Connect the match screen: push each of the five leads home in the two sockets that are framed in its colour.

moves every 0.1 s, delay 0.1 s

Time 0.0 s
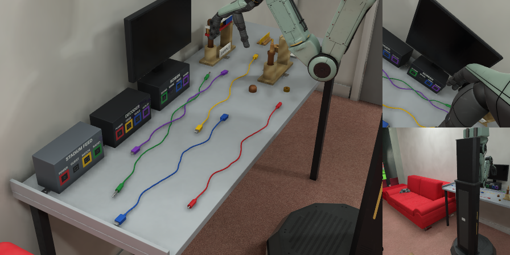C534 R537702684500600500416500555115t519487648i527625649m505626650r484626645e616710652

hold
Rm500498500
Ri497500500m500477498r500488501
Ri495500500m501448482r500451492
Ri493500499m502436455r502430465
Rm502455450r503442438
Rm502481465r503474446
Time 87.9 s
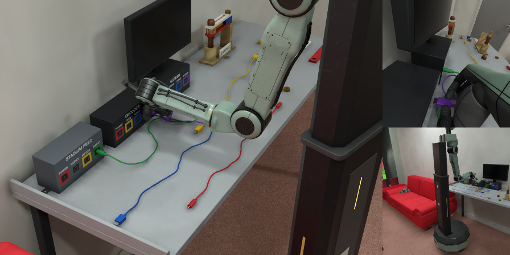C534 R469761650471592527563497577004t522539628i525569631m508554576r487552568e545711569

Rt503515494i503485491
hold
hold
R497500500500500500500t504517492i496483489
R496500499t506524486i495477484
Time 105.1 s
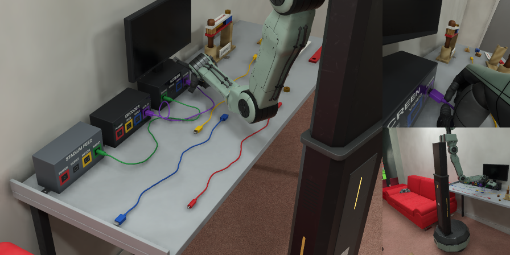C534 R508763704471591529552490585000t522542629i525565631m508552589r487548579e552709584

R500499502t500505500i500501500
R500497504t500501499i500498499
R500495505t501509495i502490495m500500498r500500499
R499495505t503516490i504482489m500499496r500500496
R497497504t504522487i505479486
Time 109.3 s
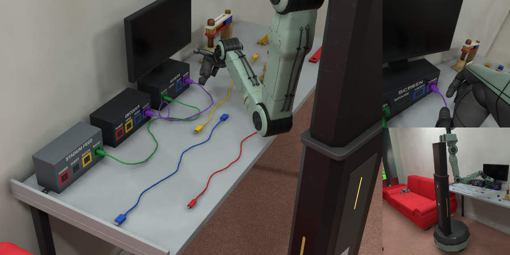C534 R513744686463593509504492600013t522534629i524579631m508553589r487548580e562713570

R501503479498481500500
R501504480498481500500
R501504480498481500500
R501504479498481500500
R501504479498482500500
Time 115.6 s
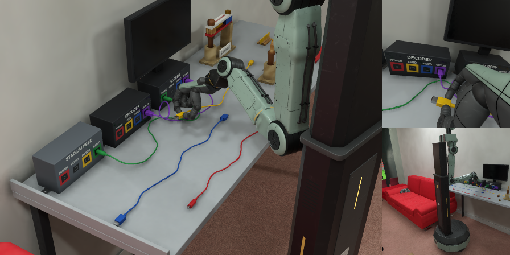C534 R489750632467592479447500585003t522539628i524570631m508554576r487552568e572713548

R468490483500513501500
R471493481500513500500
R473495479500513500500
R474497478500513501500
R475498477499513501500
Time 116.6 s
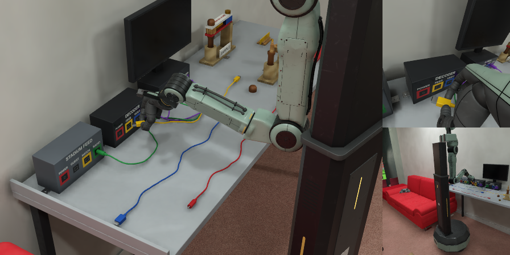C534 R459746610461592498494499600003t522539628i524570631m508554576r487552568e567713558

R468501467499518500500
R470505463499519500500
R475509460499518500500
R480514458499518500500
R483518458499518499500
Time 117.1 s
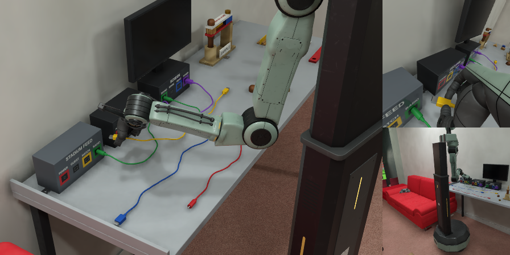C534 R444749590462592512528500596003t522539628i524570631m508554576r487552568e543711556

R483519463499516499500
R483518471499513499500
R484516484499509499500
R486514495499505500500
R489511501499502500500
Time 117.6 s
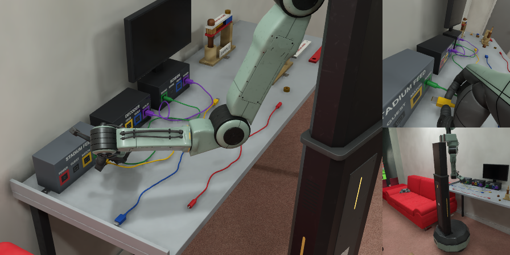C534 R434759575467592522552499585003t522539628i524570631m508554576r487552568e525704550

R492507504
R496503503
R499501501
hold
hold
R496499503501506500500
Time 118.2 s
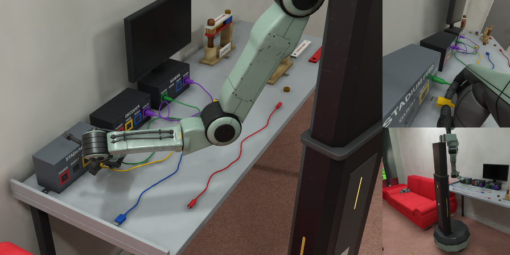C534 R431761576467592521552499585003t522539628i524570631m508554576r487552568e522703550

R492499506503511500500
R490498506503508500500
R493499504501503499500
R496499503
R497500503t503514494i503485491
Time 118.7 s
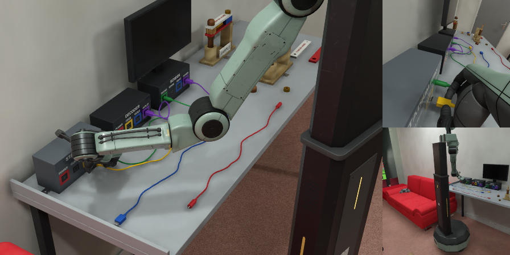C534 R428761579470591528561496579003t522539628i524570631m508554576r487552568e513698550

R496500503
R495500502
hold
hold
R499499501
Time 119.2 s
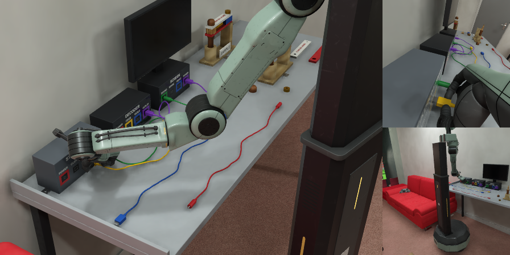C534 R427761580470591527561496579003t522539628i525570631m508554576r487552568e512698550

hold
hold
hold
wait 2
R498500501t504517493i503482489
R497500500500501500500t505525487i505475482
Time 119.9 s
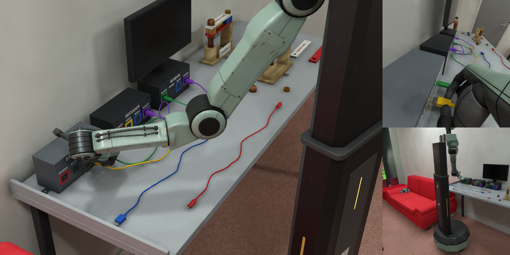C534 R427761580470591527561496579003t522539628i525570631m508554576r487552568e512698550

Rt505526485i505474481
R498500501t505528485i506473481
R497500502499501501500
R496500503
R495500503
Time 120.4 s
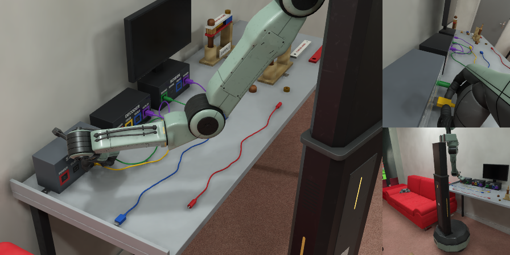C534 R426761580470591527563497578003t521540629i524570632m508554576r487552568e511697550

R495500502
R495500502500501500500
R495500503
R494499503
R493500503
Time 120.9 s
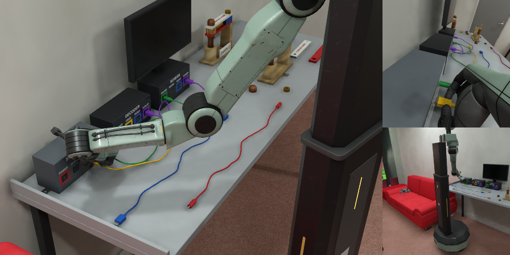C534 R425761581471591528564497577003t521540629i524570632m508554576r487552568e509696550

R493500504499501501500t507526485i507472479
R492499504
R493500504500501500500
R494500504
R493499504
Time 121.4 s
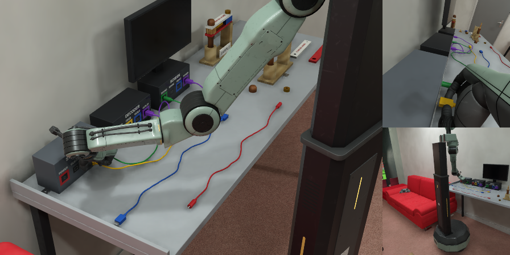C534 R424761581471591528565497576002t520540628i524570632m508554576r487552568e507695550

R492499504
Rt506526484i506473480
hold
R495499503
hold
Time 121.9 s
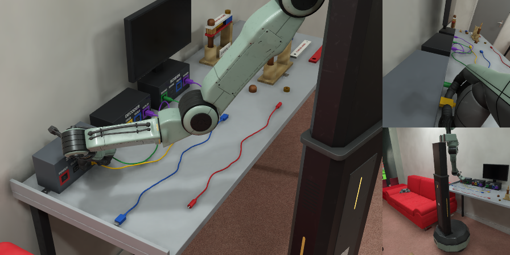C534 R423761582471591528565498576002t520541628i524570632m508554576r487552568e507694550

Rt505520489i505478486
R496499502t501507497i501492496
Rt500499500i501500500
R497499501i500501500
R499499499t501499500
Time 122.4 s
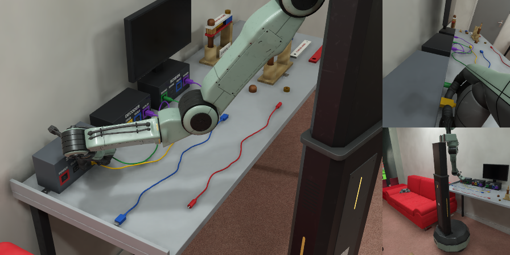C534 R423761582470591528565498576004t519539628i524572632m508554576r487552568e506694551

R501499498t501499500i500500499
R502498498t501497500i500502499
R504494497t501493500i499507498m500499504r500499503
R506489496t502494500i499508498m500499508r500499506
R509483495t502497501i499505499m500498509r500499506
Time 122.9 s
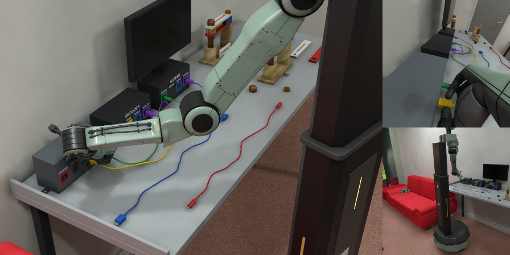C534 R424758581470591528565498576013t520533628i523578631m508553580r487551571e509696550

R513479494500499500500t502501501i500501500m500500507r500499506
R514479495500496500500i500499500m500500505r500498505
R515482498500491499500r500498505
R513488501500487499500i500499500m500500502
R511493505500484500500
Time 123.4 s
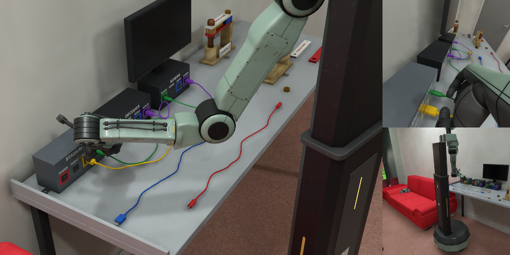C534 R431748578468592523555498584012t522534629i523579630m508552589r487548579e521703551

R510496506500482500500
R510497506501481500500
R510496506501482501500
R510496506500482501500
R509496507500482500500
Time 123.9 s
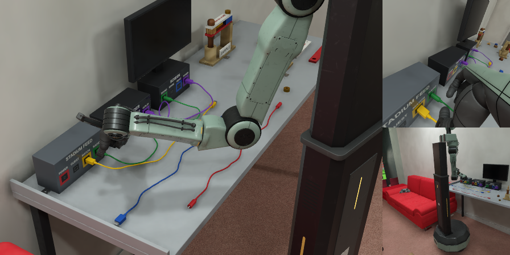C534 R437746581461592510522498598012t522534629i523579630m508552589r487548580e540710555

R509496507500482500500
R509496506500482501500
R509496506500482501500
R509496506500482500500
R509496506500482500500
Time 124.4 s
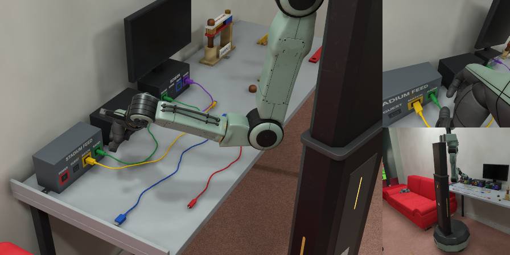C534 R442743584461592496487499599012t522534629i523579630m508552589r487548580e556713558

R510497507499483501500
R511499508499483501500
R513501509500482500500
R515503509500482500500
R515504509500482500500
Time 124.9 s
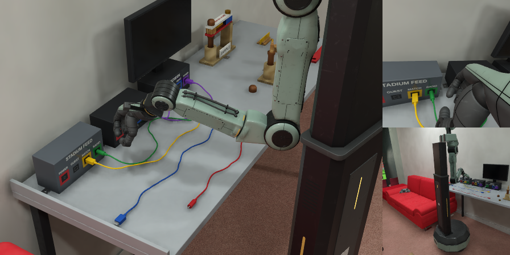C534 R449743588464592482454500589012t522534629i523579630m508552589r487548580e569713557

R515503509500482500500
R515503509500482500500
R515503509500482500500
R514503510500482500500
R514504510500482500500
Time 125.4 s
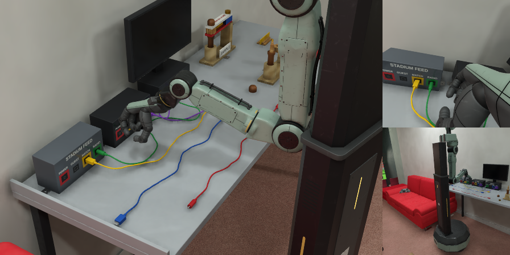C534 R457745592473592470426500567012t522534629i523579630m508552589r487548580e573713554

R514504509500482500500
R514503509500482500500
R514503509500482499500
R515505509500482499500
R518509510500483500500
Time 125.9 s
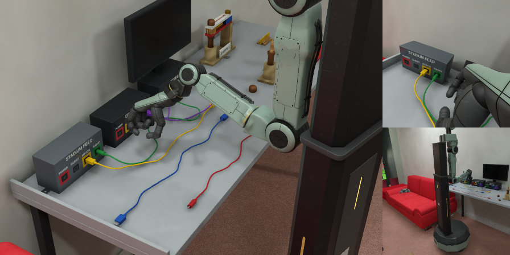C534 R466747597485592463407500538012t522534629i523579630m508552589r487548580e568713556

R522515513500485500500
R527522515500487499500
R529527515500489499500
R523528512500492499500
R515527508501495499500
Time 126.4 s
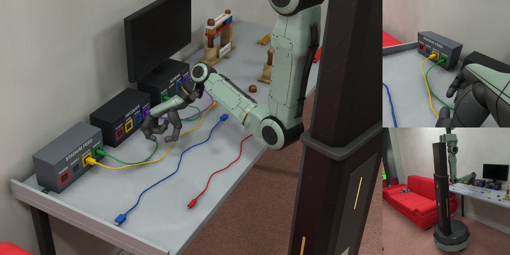C534 R480759604493591460401500516012t522534629i523579630m508552589r487548580e566713558

R507523503501497499500
R501519499
R499515498
R499511499
R499507499
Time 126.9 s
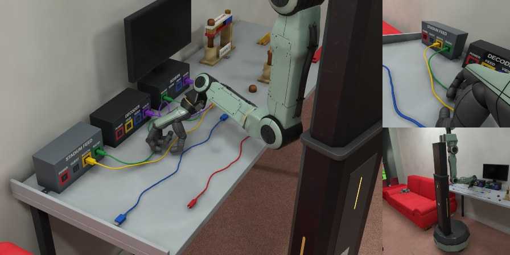C534 R481769604495592460401500513012t522534629i523579630m508552589r487548580e565713558

R500505499
R500503500
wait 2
R500500500i500498500
Rt500504500i501495500
hold
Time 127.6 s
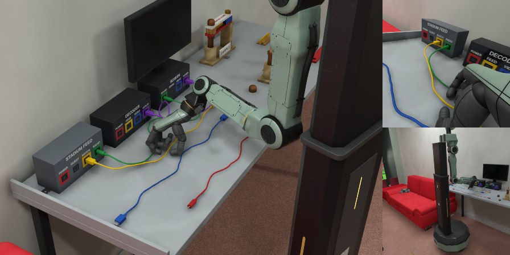C534 R481771604495592461401501513011t523534629i523578631m508552589r487548580e565713558

Ri501495500
Rt499502500i500495500
Ri500495500
Rt500502500i501495500
Rt500502500i501495500
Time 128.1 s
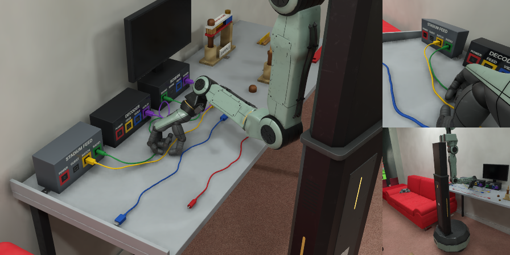C534 R481770604495592461401500513003t522539629i524571631m508552589r487548580e566713558

Rt500504500i500495500
Rt500504500i500495500
Rt500504500i501495500
Rt500504500i501495499
Rt500504500i501495499
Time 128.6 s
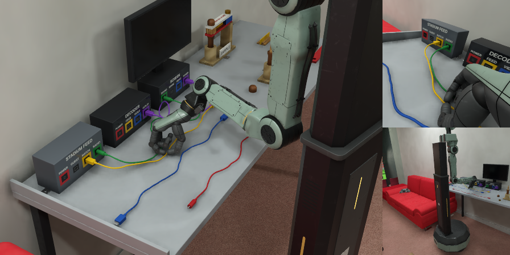C534 R481770604495592461401500513000t522544629i525563631m508552589r487548580e566713558

Rt500504500
Rt500505500
Rt500501499i500498498
Rt500503498i500496497m500500499r500500499
Rt501504497i501494496m500500496r500500496
hold
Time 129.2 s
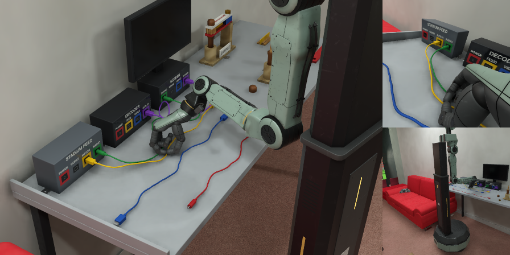C534 R481770604495592461401501513000t522546629i525562631m508552586r487548577e566713558

R499501497m500500496r500500496
R498501492m500500496r500500497
R496500485m500500496r500500497
R494501479500501501500m500500496r500501497
R491501475t500504498i500496497m500500497r500501497
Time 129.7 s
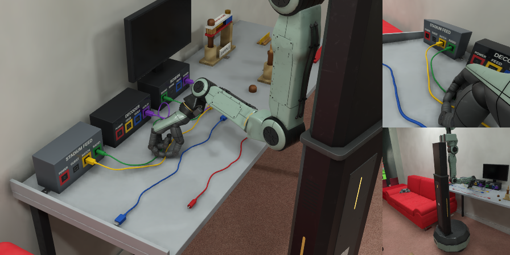C534 R479770598495592461401500514000t522546629i526562631m508552581r487549572e568713555

R491501471500501500500m500501498r500501498
R491501469500502500500r500501499
R490501469499502500500t501505498i501495497
R488501469499503500500
R487500470500503501500m500500499r500501499
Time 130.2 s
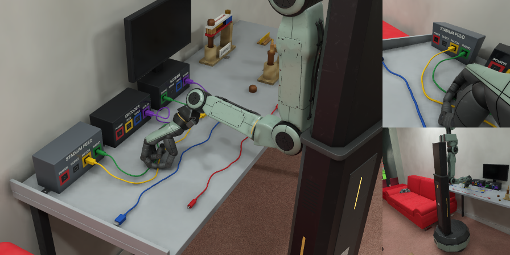C534 R474771582494592461402501517000t522546629i525562631m508553579r487550570e575713551

R485500471500504501500
R483501472499506500500
R482501473499506500500
R482501473500506501500
R482501472500506501500
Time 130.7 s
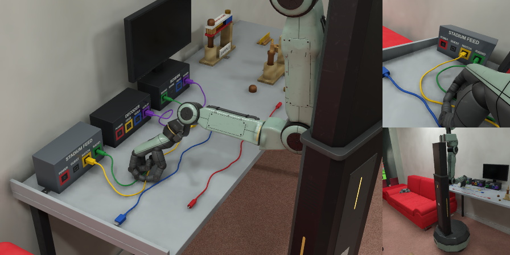C534 R464771567490592462404500527000t522546629i525562631m508553578r487551569e580712552

R482500473500506501500
R484500476499505500500
R486501479499505500500
R489501485500504501500
R494500490
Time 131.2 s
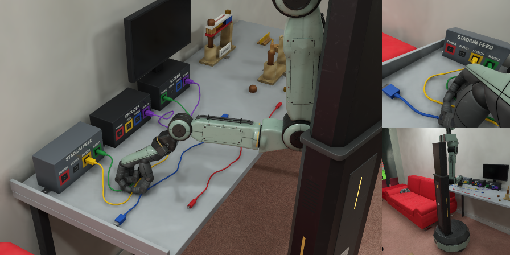C534 R456770555485592463407500536000t522546629i525562631m508553578r487551569e578712556

R497500496500501500500
R499501499
Rt501504499i501496498m500500501
Rm500500502r500499502
R501500500t501503499
R500499500t500499499i500502499m500500502r500499503
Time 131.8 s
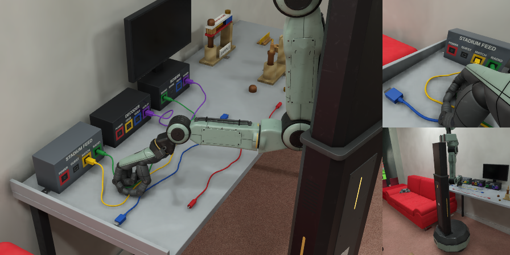C534 R455770554485592463407500537000t522546629i525562631m508553580r487550571e578713556

R500498500t500490500i498513500m500499506r500499506
R500494500t500485501i497519500m500501506r500498508
R500490499t500486502i498517500m500501505r500499506
R499486497t500493500m500500503
R499484494500501500500t500498499m500499504
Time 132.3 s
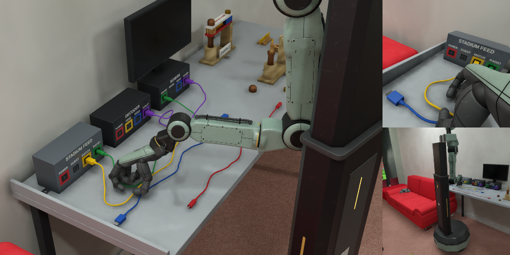C534 R455766553485592463407500537018t522530630i523582631m508553587r487548579e578713556

R500482485500503500500
R501482477500505500500
R502488469500507500500
R503495465500508499500
R502499468500508500500
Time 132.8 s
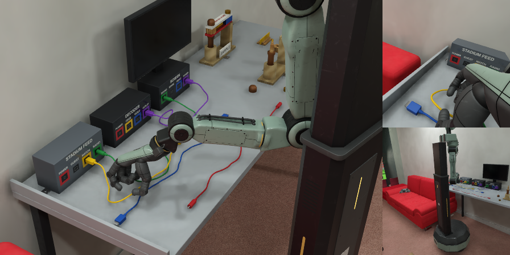C534 R456759540482592466412500547018t522530629i523583631m508553590r487548579e580712560

R501502475499506500500
R501503486499503500500
R501501496
hold
hold
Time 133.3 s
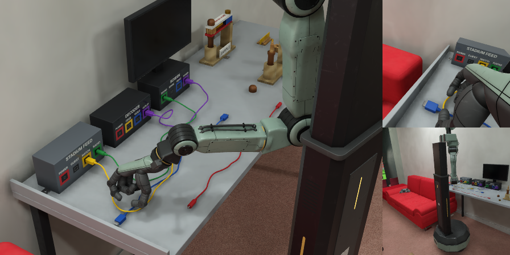C534 R456760533479592467415500552018t522530629i523583631m508553590r487548579e579712561

R498504498
R497508495
R496512493500500499500
R495515493
R495515493
